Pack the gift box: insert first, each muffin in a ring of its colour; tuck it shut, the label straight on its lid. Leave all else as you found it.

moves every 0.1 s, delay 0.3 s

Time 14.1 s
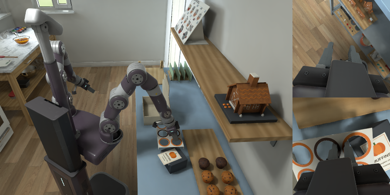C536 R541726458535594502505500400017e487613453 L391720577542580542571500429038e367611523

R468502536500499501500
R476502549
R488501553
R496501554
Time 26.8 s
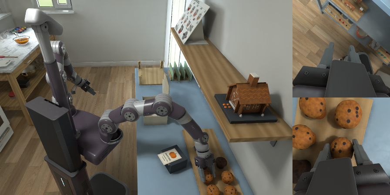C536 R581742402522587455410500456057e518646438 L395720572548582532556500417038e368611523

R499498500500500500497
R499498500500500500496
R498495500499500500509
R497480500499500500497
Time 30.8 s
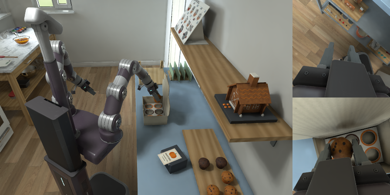C536 R522721558551586500502499400054e472631504 L395720572548582532556500417038e368610523

hold
R501502499501500500500
R504511499503500500500
R508522499505500500500
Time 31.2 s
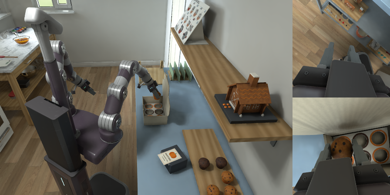C536 R522721564551586503506500400054e471634508 L395720572548582532556500417038e368610523

R506531499
R502535498
R500531499
R499525499
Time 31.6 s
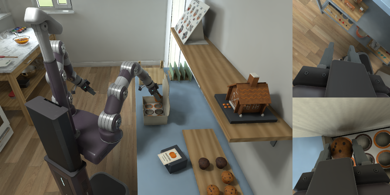C536 R524727564550586507506504400054e473636508 L395720572548582532556500417038e368610523

R499518499
R499512499501499500512
R500505499
R500501498500500500500
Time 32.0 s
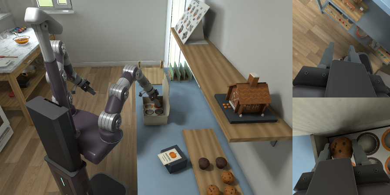C536 R524741564550586507506505400054e475645513 L395720572548582532556500417038e368610523

hold
hold
hold
hold
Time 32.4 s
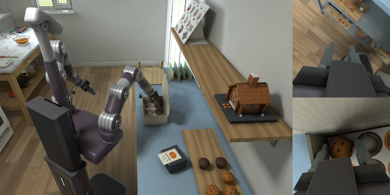C536 R524743564550586508507505400066e476646513 L395720572548582532556500417038e368610523

hold
R501499498
hold
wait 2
R500483499
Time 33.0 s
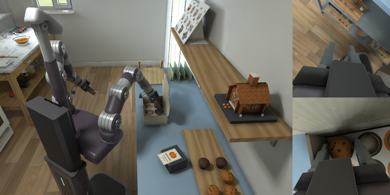C536 R524743564550586508507505400066e476646513 L395720572548582532556500417038e368610523

R499466498
R496457493
R494458487500501500500
R496470472500504500500
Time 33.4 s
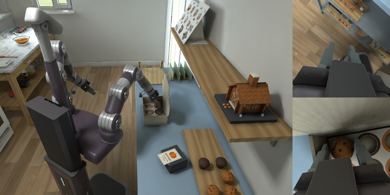C536 R525738564550586508507505400066e475644512 L395720572548582532556500417038e368610523

R500484457499506501500
R503493448499507501500
R503496445499507500500
R503496443499507500500
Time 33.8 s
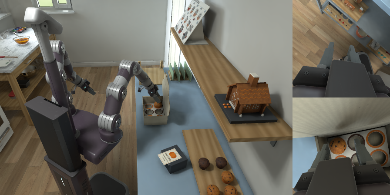C536 R523724555551586506504505400066e472632504 L395720572548582532555500417038e368610523

R503496443499507500500
R503496443499507501500
R503497443499507501500
R504497443499508500500
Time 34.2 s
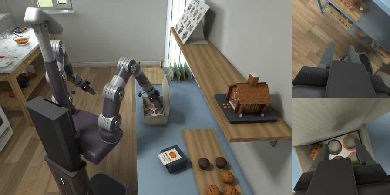C536 R524722532551586501494505400066e472623492 L395720572548582532555500417038e368610523

R505497444499508500500
R507497444499507500500
R509497445499507500500
R512498446499507500500
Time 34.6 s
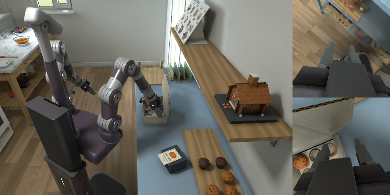C536 R526721509550586496484504401066e471617479 L395720572548582532555500417038e368610524

R515499447499507500500
R517500447499508500500
R519500448499508500503
R522500449499507500500
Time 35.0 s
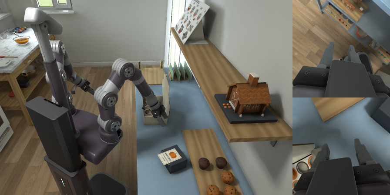C536 R530720486549587491475504403066e471614468 L395720572548582532555500417038e368610524

R524501449499507500500
R525501449499507500500
R525501449499507500500
R525501450499507500500
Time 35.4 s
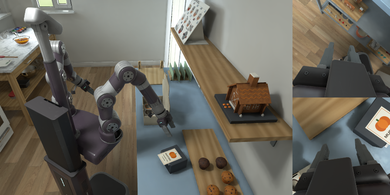C536 R539721464547587486465503406069e474614460 L395720572548582532555500417038e368610524

R525501450498507500500
R525500450498507499500
R525501450499507499503
R525501450499507499500
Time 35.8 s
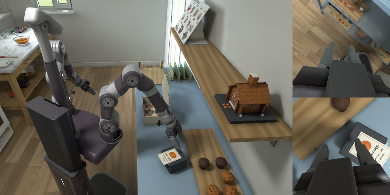C536 R550722443544587481456502410069e482616453 L395720572548582532555500417038e368610524

R526500450499507500500
R525500450499507500500
R525500450499507499500
R525499449499507499500
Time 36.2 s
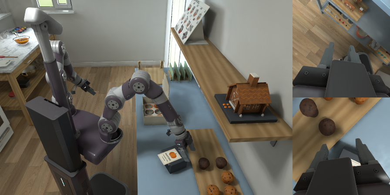C536 R560723422542587475448501415072e492619444 L395720572548582532555500417038e368610524

R525499449499507500503
R525500449499507500500
R524500453499506499500
R515499471499504499500
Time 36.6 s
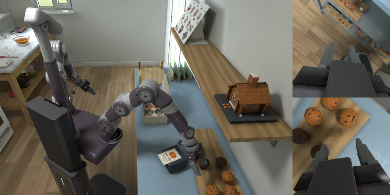C536 R571724401539587471439501421072e501624434 L395720572548582532555500417038e368610524

hold
hold
R499498500
hold
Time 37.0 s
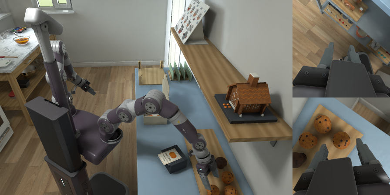C536 R579725386536587468434500425075e507632426 L395720572548582532555500417038e368610524

hold
hold
hold
hold
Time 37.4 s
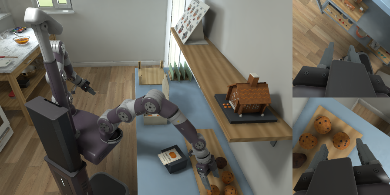C536 R579724385537587467433500425075e507632426 L395720572548582532556500417038e368610523

hold
hold
R499499501
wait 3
R501513499
R504527497
R506531496
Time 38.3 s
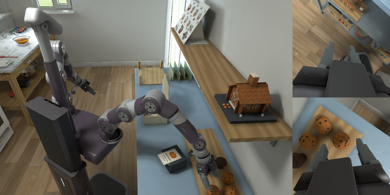C536 R579724386537587467434500425075e507632426 L395720572548582532556500417038e368610523

R506527495
R505523495
R505519495500499499497
R503512496
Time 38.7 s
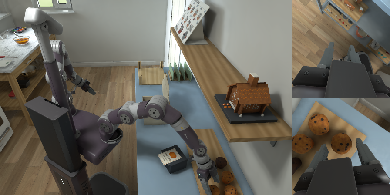C536 R581735384537587467433500425075e511639424 L395720572548582532555500417038e368610523

R501504498500500500497
hold
R499499500500500500497
hold
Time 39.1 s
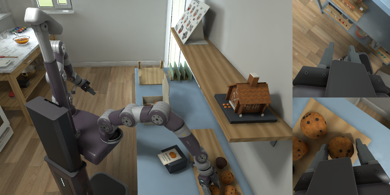C536 R583742382537587468434500425069e514646422 L395720572548582532556500417038e368610524

R499499500500500500497
hold
R499499501499500500497
hold
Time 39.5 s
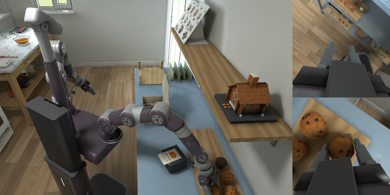C536 R583743382537587468434500425063e515646422 L395720572548582532556500417038e368610524

hold
R499499500
hold
R499496500500500500497
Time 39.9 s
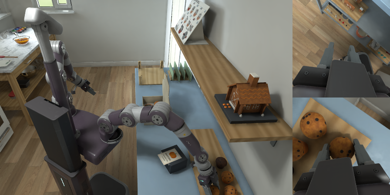C536 R583742382537587467434499425061e515646422 L395720572548582532556500417038e368610524

R497480500500500500496
R495464500500500499509
R494457502501500499497
R492459506
R487471519500497501500
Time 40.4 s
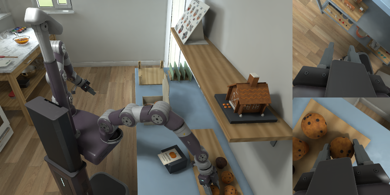C536 R583739382537587467434499425058e514644422 L395720572548582532556500417038e368610524

R483483532500494501500
R479491541500493500500
R476496546500493500500
R474498549500493500500
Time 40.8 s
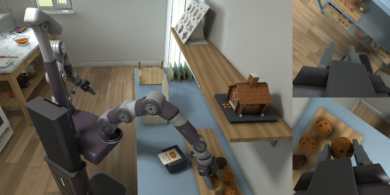C536 R580724386538587468435500424057e507632426 L395720572548582532556500417038e368610524

R474498549500492501497
R474499549501492501496
R474499549501492500509
R474499550501492500497
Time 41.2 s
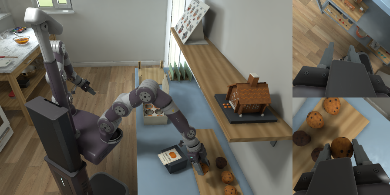C536 R570722404541587471443500418056e499623435 L395720572548582532556500417038e368610523

R473499549501492501496
R474500549501493501509
R474500549501493500497
R474499549500492500500e478496517
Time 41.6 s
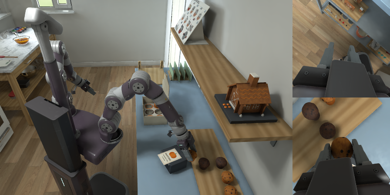C536 R558721427545587477455500411054e487617446 L395720572548582532556500417038e368610523

R474499548500492501500e482494516
R475500548501492501496e484495515
R475500548501492501509
R475499548501492501497
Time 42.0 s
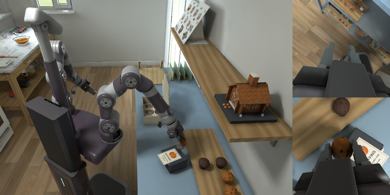C536 R548720448547586482465499406052e478616454 L395720572548582532556500417038e368610523

R476499548501492500496
R478499548501492500509
R480500548501492501497
R482500549501492501500
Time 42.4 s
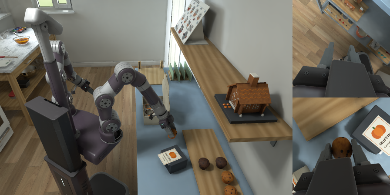C536 R538720466548587486474499403051e472615459 L395720572548582532556500417038e368610523

R485500551501492501509
R488500553501492500500
R491500555501492500500
R493500556501491500500
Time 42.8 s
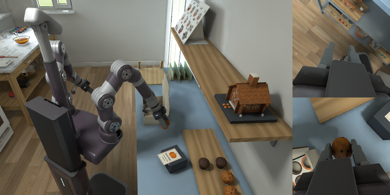C536 R530720486549587492485499401050e469615465 L395720572548582532556500417038e368610523

R496500555501491501500
R497501554501492501500
R498500551501493500500
R498500532501495499500
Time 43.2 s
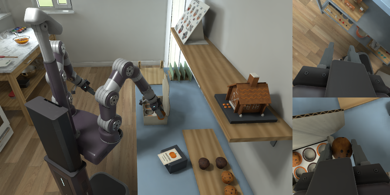C536 R526720509550587497496499400051e470617476 L395720572548582532556500417038e368610523

R499499512
R499499501501499500500
hold
hold
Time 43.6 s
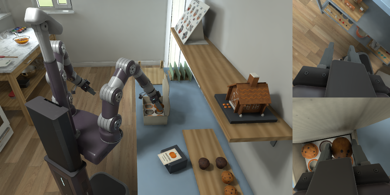C536 R525720529550587502506499400051e471621486 L395720572548582532556500417038e368610523

hold
hold
R500499498
R501499498
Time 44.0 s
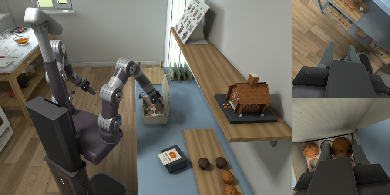C536 R525720529549587503506500400051e471621486 L395720572548582532556500417038e368610523

hold
hold
hold
R501510499497500500500
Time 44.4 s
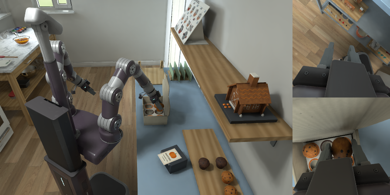C536 R525720529549587503506500400051e471621486 L395720572548582532556500417038e368610523

R502522500495501499500
R502531500496500499500
R501534500
R500531499
